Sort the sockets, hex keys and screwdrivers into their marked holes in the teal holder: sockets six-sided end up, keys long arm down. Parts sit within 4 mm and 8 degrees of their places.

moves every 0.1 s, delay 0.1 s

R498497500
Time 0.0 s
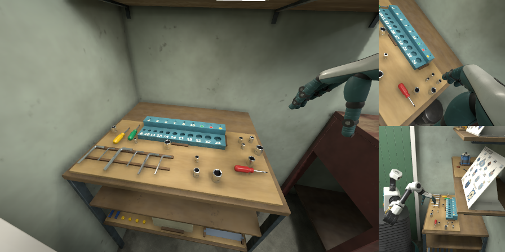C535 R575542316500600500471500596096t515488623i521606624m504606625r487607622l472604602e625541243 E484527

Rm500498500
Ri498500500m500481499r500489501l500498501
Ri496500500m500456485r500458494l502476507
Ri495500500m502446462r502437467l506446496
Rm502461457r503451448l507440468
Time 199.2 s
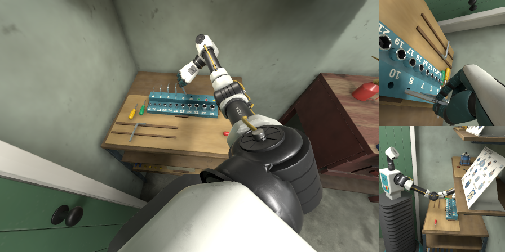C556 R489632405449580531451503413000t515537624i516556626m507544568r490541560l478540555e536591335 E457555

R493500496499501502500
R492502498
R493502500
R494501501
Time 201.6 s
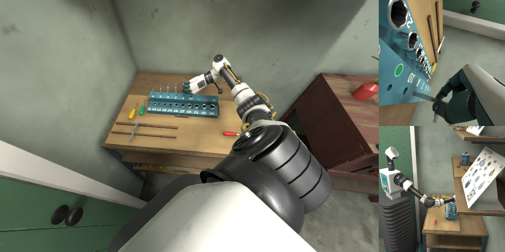C556 R492638401424546545450501414000t516537625i517556626m507545564r490543557l478542552e558598326 E457555

R499510499t500507498i500493498
R499508498t500505499i500495499m500499502r500499501l501499501
Rm500499503r500499502l501499502
Ri501495498m500499503r500499503l501499502
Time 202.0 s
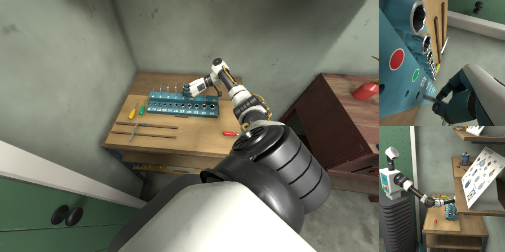C556 R492643401424546545450501414000t516537625i516556626m507544564r490542557l478541552e555599326 E457555

R500498498m500500503l500500502
hold
Rt500504499i500496499m500500501
Rt500501500i500499500m500500499
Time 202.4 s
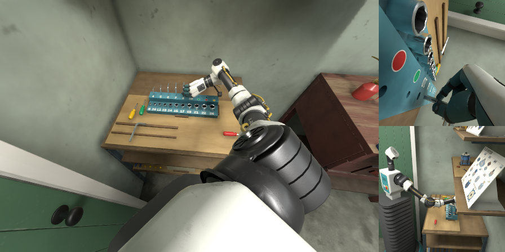C556 R492643401424546545450501414000t516537625i516556626m507544568r490542560l478541554e555599326 E457555

Rt500499500i500501500r500500499l500500499
Rt500497500i500503500
Rt500495500i499505500
Rt500494500i499507500m500500502r500500502l500500502
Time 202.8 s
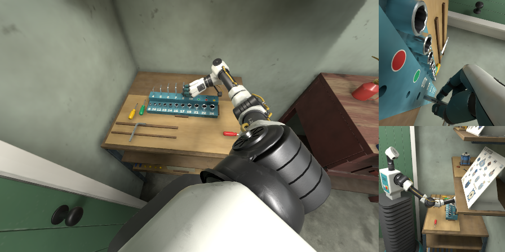C556 R492643401424546545450501414002t516534625i516558626m507544567r490542559l478541553e555599326 E457555

Ri499505499m500501503r500500503l500500503
Rt500499499m500501504r500500504
Rm500500502r500500502
Rm499500502r500500502l500500502
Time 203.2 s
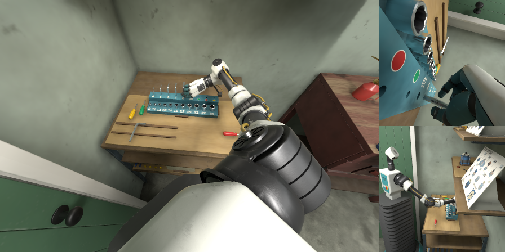C556 R492643401424546545450501414010t516530625i515564625m507545570r490542563l478541556e555599326 E457555

R501497498t499500500i500500501m499500502r500500502
R506494495
R511491491499500500500i500499500m500500502r500499502l501499502
R509490487497502498500
R501490484495504496500m500499501l501499501
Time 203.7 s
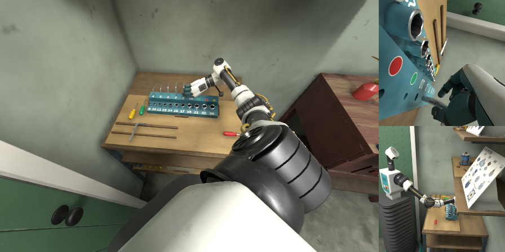C556 R494641400424547545450501414009t515530624i515564626m506545573r490541565l478540558e559598325 E457555

R489492482492507494500m500499501
R481494481489509492500
R476496481487510492500
R474497481487511491500
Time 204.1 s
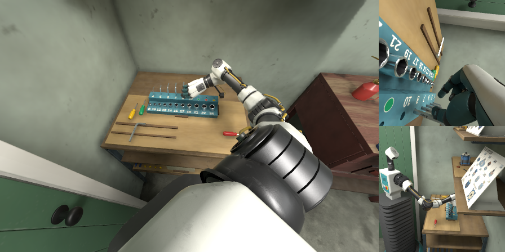C556 R491639393433558546442496419009t515530624i515563625m506544574r490541566l479539559e568598321 E457555

R473498482487511491500
R473498483486510491500
R473498484486510491500
R473498483487511491500
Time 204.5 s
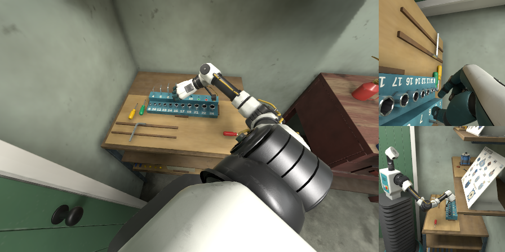C556 R481639386448575542429490430009t515530624i515563625m506544574r490541566l479539559e565603318 E457555

R473499484487511491500
R473500484487511490500
R472500484487511490500
R472500484487511491500
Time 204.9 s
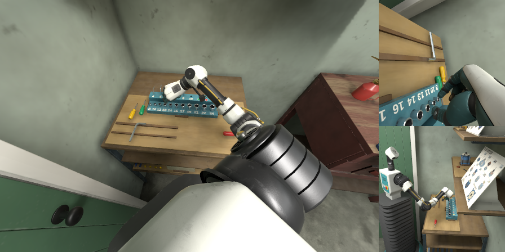C556 R471640379466588533418489444009t515530624i515563625m506544574r490541566l479539559e552612316 E457555

R472500485487511491500
R472500485487511490500
R473500485487510490500
R473501485487510491500
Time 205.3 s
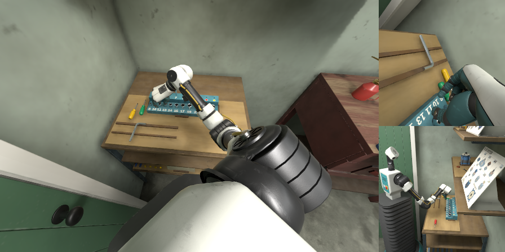C556 R460641372483597519409492460009t515530624i515563625m506544574r490541566l479539559e532618313 E457555

R473502485487511491500
R473502485487511491500
R473502485488510491500
R473502486488510490500
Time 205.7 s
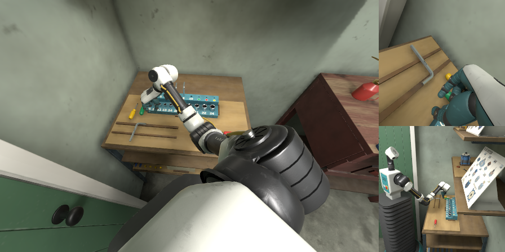C556 R449643366498600501403499476009t515530624i515563625m506544574r490541566l479539559e514618310 E457555

R472503485487511490500
R472504485487511491500
R474505486488510491500
R474504486488511491500
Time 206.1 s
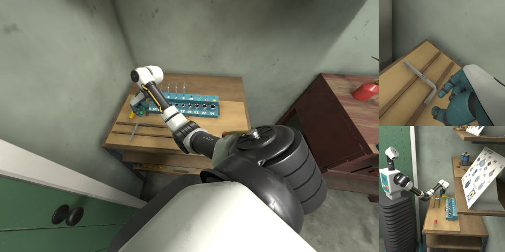C556 R439645359511598481401510491009t515530624i515563625m506544574r490541566l479539559e499614309 E457555

R474505486488511491500
R475507486488510491500
R478509487489509492500
R483510489491508494500
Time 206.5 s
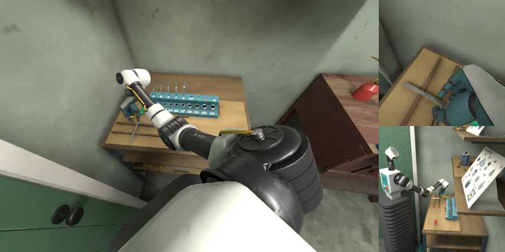C556 R428648353520590461403523503009t515530624i515563625m506544574r490541566l479539559e487606309 E457555

R491511493494505496500
R499511496
R502507497500501500500
hold
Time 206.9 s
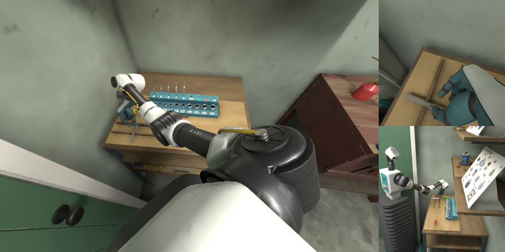C556 R424653349523584451405531508009t515530624i515563625m506544574r490541566l479539559e483601310 E457555

R500498499
hold
R500499499
R501503499500501500500
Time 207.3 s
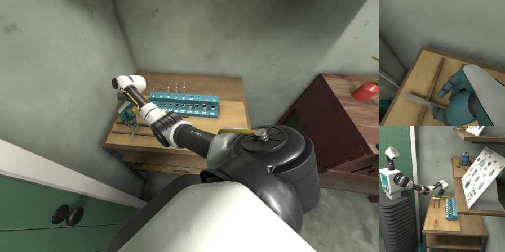C556 R424654349522584451405530509009t515530624i515563625m506544574r490541566l479539559e484602309 E457555

R502507499500502500500
R503510498
R503510498
R504509498
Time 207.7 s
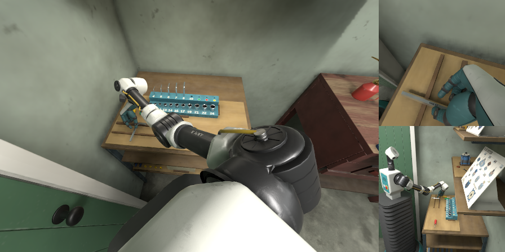C556 R425658349521584450405530510009t515530624i515563625m506544574r490541566l479539559e484603309 E457555

R503508498
R502504498
hold
hold
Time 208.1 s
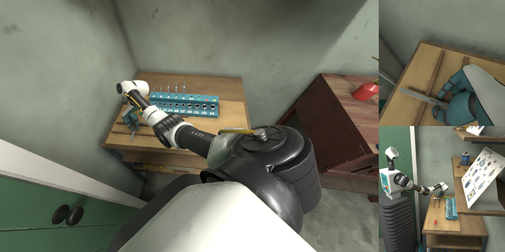C556 R426661349521584450405530510008t515530624i516562625m506544574r490541566l479539559e485603309 E457555

Ri499502501
Rt500505500i500497501
hold
Rt500505500i500495500
R501499498t500500499i501494500
Rt500499500i501494500
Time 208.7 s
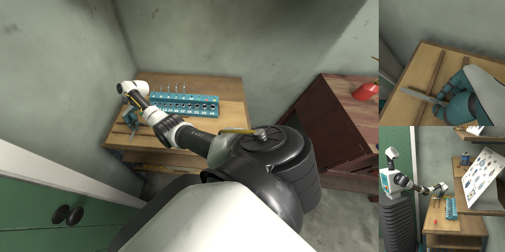C556 R426661349521584450405530510002t515534625i516558626m506544574r490541566l479539559e485604309 E457555

Rt500505499i500496499
Rt501511497i501494497m500500497r500500497l500500498
Rt501510498i501497498
Rt500506499i500498499m500500497r500500497l500500497
